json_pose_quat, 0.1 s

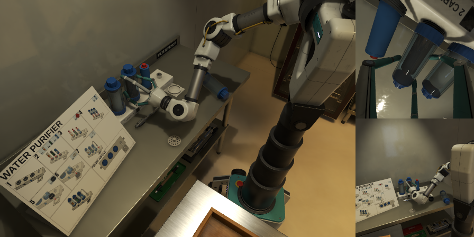R 682 -126 147, 92 -39 3, 39 92 0, 89, tips 0 -49 200, 44 25 198, -46 25 199. Base. Camera 270 683 884, 15 -65 -74, -97 -23 0
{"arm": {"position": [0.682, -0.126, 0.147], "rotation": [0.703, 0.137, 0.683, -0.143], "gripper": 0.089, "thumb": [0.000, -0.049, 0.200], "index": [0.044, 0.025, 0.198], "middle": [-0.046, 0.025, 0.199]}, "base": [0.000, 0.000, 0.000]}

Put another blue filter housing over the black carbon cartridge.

{"arm": {"position": [0.683, -0.126, 0.145], "rotation": [0.702, 0.137, 0.685, -0.141], "gripper": 0.091, "thumb": [0.000, -0.051, 0.200], "index": [0.046, 0.024, 0.198], "middle": [-0.047, 0.024, 0.199]}}
